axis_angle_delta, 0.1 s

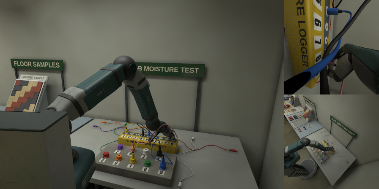R 598 -418 72, 13 -73 -67, 99 13 5, 2, tips 17 34 107, 18 57 109, 7 45 62. Base. Camera -420 -315 597, 96 9 -25, 9 -100 0

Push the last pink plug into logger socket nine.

position: -0.2 0.1 -1.1; rotation: 0.52 0.81 0.27 0.7; gripper: 0.0; thumb: 0.4 2.4 -1.6; index: 0.6 -2.5 -2.1; middle: 0.0 0.0 0.1
base: 0.0 0.0 0.0
